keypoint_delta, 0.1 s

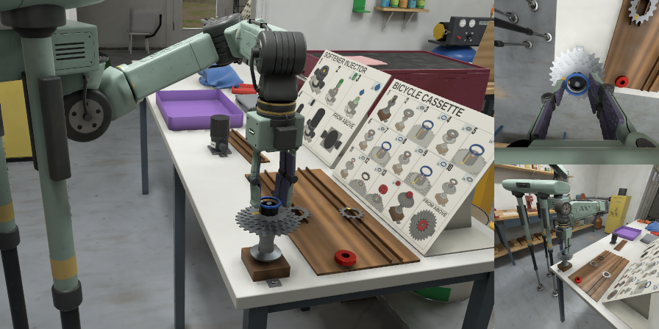R 58 372 786, 0 100 0, 90 0 43, 41. Base. Camera 1322, 2 37 93, 100 -5 0

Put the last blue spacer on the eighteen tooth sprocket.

R501503501504500502494500497 B500500500
